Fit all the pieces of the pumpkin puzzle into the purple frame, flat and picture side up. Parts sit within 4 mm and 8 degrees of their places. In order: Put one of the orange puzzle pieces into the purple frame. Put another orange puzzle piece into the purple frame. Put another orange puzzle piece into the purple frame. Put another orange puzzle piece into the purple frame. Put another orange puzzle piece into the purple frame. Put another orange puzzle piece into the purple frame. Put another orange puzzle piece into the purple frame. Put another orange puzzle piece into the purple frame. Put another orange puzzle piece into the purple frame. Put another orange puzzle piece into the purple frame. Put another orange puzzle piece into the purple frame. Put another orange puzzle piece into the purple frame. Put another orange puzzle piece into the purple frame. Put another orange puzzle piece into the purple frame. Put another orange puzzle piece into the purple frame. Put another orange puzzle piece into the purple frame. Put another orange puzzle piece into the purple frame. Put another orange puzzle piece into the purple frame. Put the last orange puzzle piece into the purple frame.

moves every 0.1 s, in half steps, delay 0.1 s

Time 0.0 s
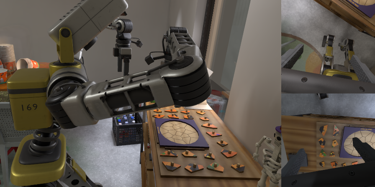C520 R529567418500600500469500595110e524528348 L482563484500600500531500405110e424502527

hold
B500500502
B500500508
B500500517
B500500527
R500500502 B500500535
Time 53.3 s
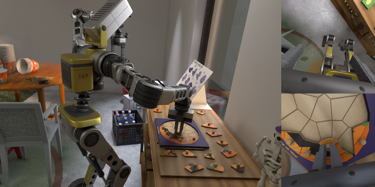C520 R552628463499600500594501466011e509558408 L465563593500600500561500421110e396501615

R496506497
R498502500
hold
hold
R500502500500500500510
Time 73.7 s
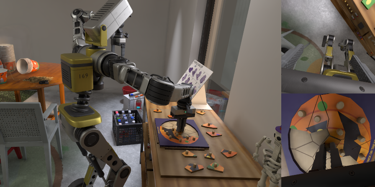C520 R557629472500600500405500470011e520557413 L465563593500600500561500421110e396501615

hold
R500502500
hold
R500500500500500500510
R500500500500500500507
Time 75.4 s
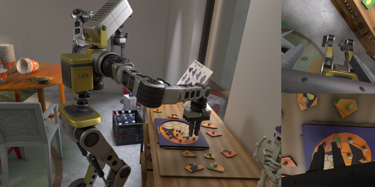C520 R569623451499600500404500470018e512558409 L465563593500600500561500421110e396501615

R558502403
R545506424
R532508446
R518506474
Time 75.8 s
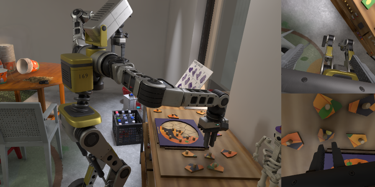C520 R580624432499600500404499470018e512558410 L465563593500600500561500421110e396502615

R507502493
R500500500
hold
R500502500500500498512
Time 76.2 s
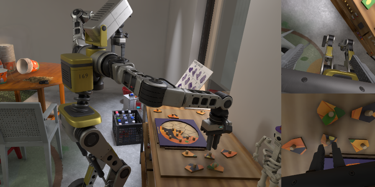C520 R581624430500600500405500470018e513558410 L465563593500600500561500421110e396502615

R502518500
R500532500
R500532502
R500524500
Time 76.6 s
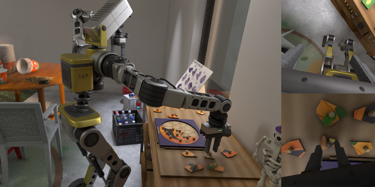C520 R581628430500600500405500470030e514557410 L465563593500600500561500421110e396501615

R500516500
R500510500
hold
R500502500
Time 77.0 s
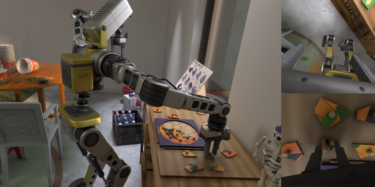C520 R581631430500600500405500470030e515557411 L465563593500600500561500421110e396501615

hold
hold
R500500500500500500470
hold
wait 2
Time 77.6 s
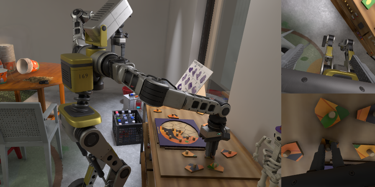C520 R581632430500600500405500470016e515557411 L465563593500600500561500421110e396501615

R500496500
R500472500e492508497
R499450504
R491448517500494500500
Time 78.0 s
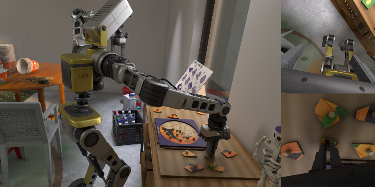C520 R581631430500600500405500470011e514558410 L465563593500600500561500421110e396502615

R481462536500484502500
R469480560500472502500
R460494581500464500500
R455500590500460500500
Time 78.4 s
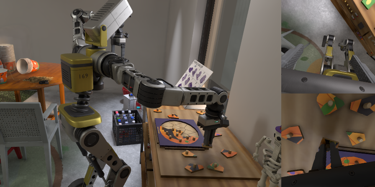C520 R578621438500600500408500460011e512558409 L465563593500600500561500421110e396502615

R455500590500458500500e509502505
R457500591502458500500e519504511
R457500589502462500500e524500514
R465502572500470502500
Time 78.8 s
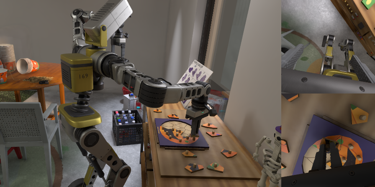C520 R568621457501600500425500434011e514558410 L465563593500600500561500421110e396502615

R475504549500478502500
R488502525502488500500
hold
R500500500
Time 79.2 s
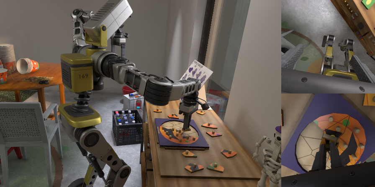C520 R563621468500600500437500422011e518557413 L465563593500600500561500421110e396502615

hold
R500504498
R500516498
R500528498
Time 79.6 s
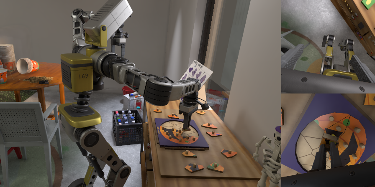C520 R563622468500600500437500422011e518557412 L465563593500600500561500421110e396502615

R500528500
R500520500
R500516500
R500514500
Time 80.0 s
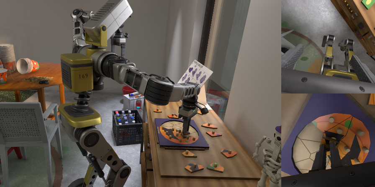C520 R563627468500600500437500422011e519557413 L465563593500600500561500421110e396502615

R498510498
R497508495
R497506495
hold
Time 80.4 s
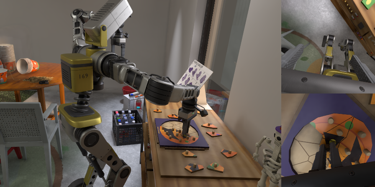C520 R562629468500600500437500422011e519557413 L465563593500600500561500421110e396502615

hold
hold
R500500500500500500510
R500500500500500500507
hold
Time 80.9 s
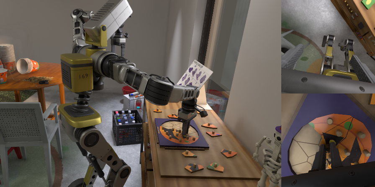C520 R562630468500600500437500422021e518557413 L465563593500600500561500421110e396502615

hold
R500486500
R500460500
R499456490
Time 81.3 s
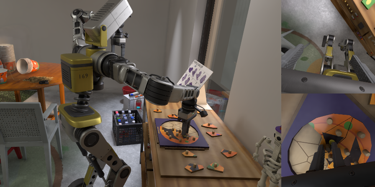C520 R562629468500600500437500422018e518557413 L465563593500600500561500421110e396502615

R498476469500498500500
R498494443500496500500e455512477
R496500415500494500500
R497500396500492500500
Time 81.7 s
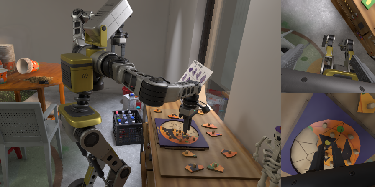C520 R562623463500600500438500421018e512558409 L465563593500600500561500421110e396502615

R496500390498492502500
R495500392498494500500
R495500392500494500500e443506486
R497500393500492500500e455510491
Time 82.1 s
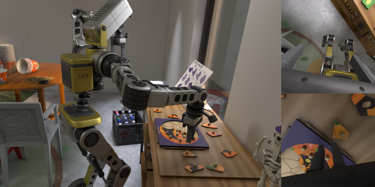C520 R561623438500600500443500418018e498559404 L465563593500600500561500421110e396502615

R497502393500492500500e465506493 Le502502502
R497504407498494500500e474502496
R496508429498496500500
R498508457
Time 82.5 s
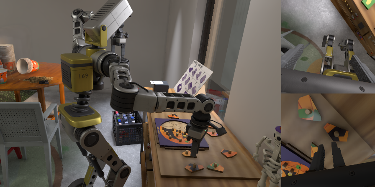C520 R560623416500600501447500415018e490560403 L465563593500600500561500421110e396502615

R499506482500498500500
R500500498
hold
hold
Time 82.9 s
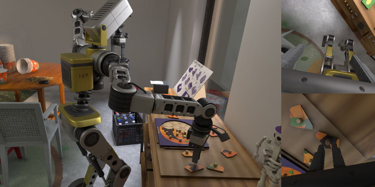C520 R560624411500600501448501414018e489560403 L465563593500600500561500421110e396501615

hold
R502516500500500500512
R502532500
R500534500
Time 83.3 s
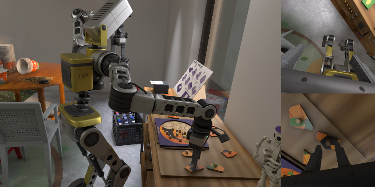C520 R560625411500600500448500414030e489560403 L465563593500600500561500421110e396501615

R500526500
R500516500
R500510500
hold
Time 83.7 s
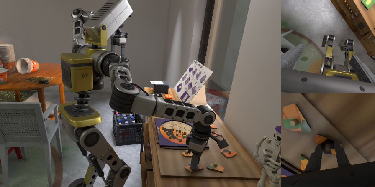C520 R560631411500600500448500414030e490560403 L465563593500600500561500421110e396501615

hold
hold
R500500500500500500470
hold
hold
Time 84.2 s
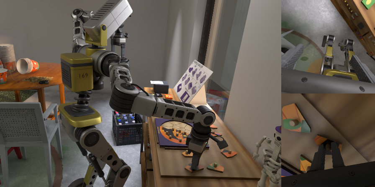C520 R560632411500600500448500414016e490560403 L465563593500600500561500421110e396501615

hold
R500486500
R500460500e490500499
R496448512500490500500
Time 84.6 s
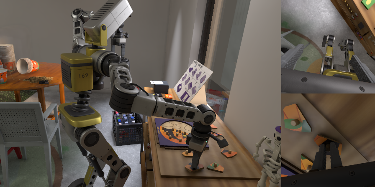C520 R560629411500600500448500414011e490560403 L465563593500600500561500421110e396501615

R494454529500472500500
R488470553498446500500
R482486580500420500500e504496501
R478498596500402502500e510500501
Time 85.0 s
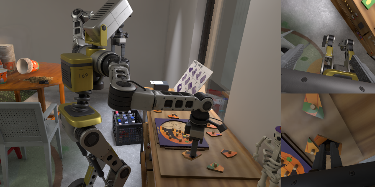C520 R558621419501600500475500403011e488559402 L465563593500600500561500421110e396501615

R477500602500396500500e516500502
R477500602502398500500e524496503
R477500602502398500500e532492505
R478500600500398500500e545496511
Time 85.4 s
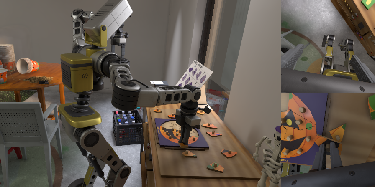C520 R554621438500600500540500408011e491558403 L465563593500600500561500421110e396502615

R478502600500398500500e551496511
R480500600500398500500e564496519
R477500602500396502500e573496525
R477500602502396502500
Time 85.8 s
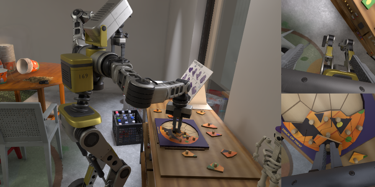C520 R548621462500600499596499471011e502557405 L465563593500600500561500421110e396502615

R478500600502398500500
R479500588502412500500
R484502566500434500500
R492504539500458500500
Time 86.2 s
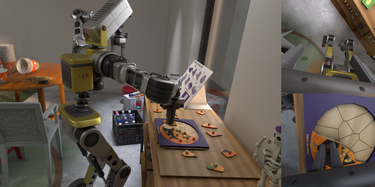C520 R544621482500600500592500540011e520556414 L465563593500600500561500421110e396502615

R498502516
hold
hold
R500514500
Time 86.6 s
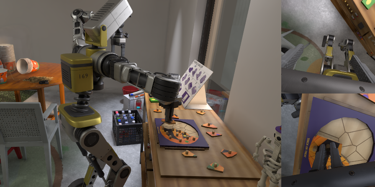C520 R543622486500600500586500551011e525556417 L465563593500600500561500420110e396502615

R500530500
R500530498
R500520498
R500514500
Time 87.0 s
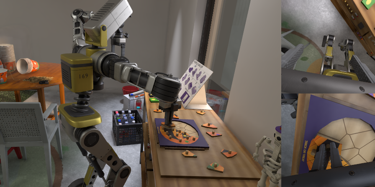C520 R543627485500600500586500551011e525556418 L465563593500600500561500421110e396502615

R500512500
R498510498
R497508495
R497506495
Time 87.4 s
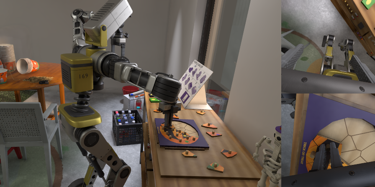C520 R543629485500600500586500551011e526556418 L465563593500600500561500421110e396502615

R496504497
hold
hold
hold
R498500498500500500510
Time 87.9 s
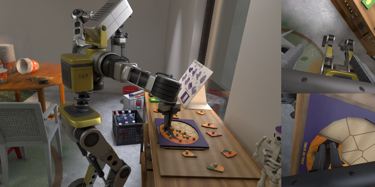C520 R542630485500600500586500551011e525556417 L465563593500600500561500421110e396502615

R498500498500500500507
R500500500
hold
R502486500
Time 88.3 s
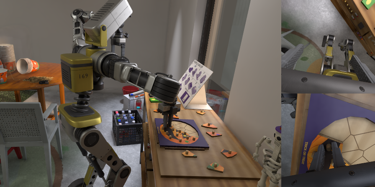C520 R542630484500600500586500551018e525556417 L465563593500600500561500421110e396502615

R500460500
R509456493
R527476478
R554494459
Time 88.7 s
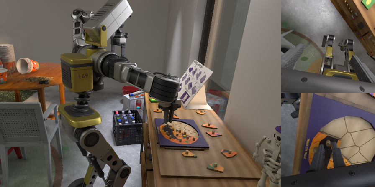C520 R543624485500600500586500551018e523555416 L465563593500600500561500421110e396502615

R580500439
R595500427e481504491
R598500423e490506497
R598500423e503502505
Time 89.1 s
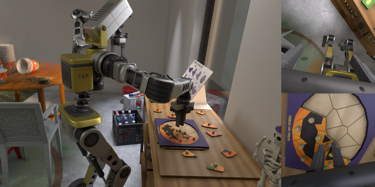C520 R559623472500600500586500551018e519555413 L465563593500600500561500421110e396502615

R600500423e513498508
R600500423e524500516
R600500423
R600500423
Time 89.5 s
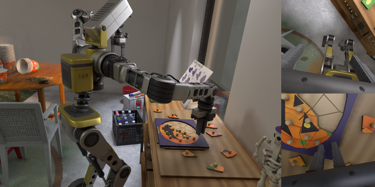C520 R580623456500600500586500551018e522556415 L465563593500600500561500421110e396502615

R600502423
R588504434
R566508451
R540508471
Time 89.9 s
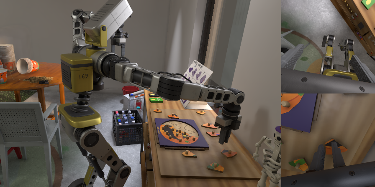C520 R600623440499600501586500551018e531556423 L465563593500600500561500421110e396502615

hold
hold
R500500500
hold
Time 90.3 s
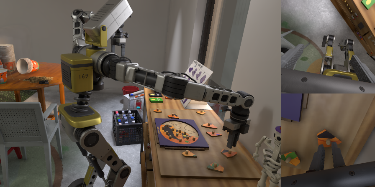C520 R605624436500600500586500551018e535556426 L465563593500600500561500421110e396502615

R502510500500500500512
R500526500
R500534500
R500530500
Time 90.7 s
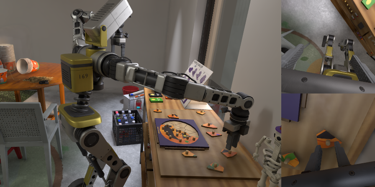C520 R605626436500600500586500551030e535557427 L465563593500600500561500421110e396502615

R500520500
R500512500
R500508500
hold
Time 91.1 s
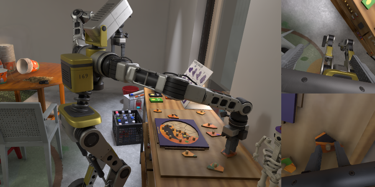C520 R605631436500600500586500551030e536558428 L465563593500600500561500421110e396502615

hold
hold
R500500500500500500470
hold
hold
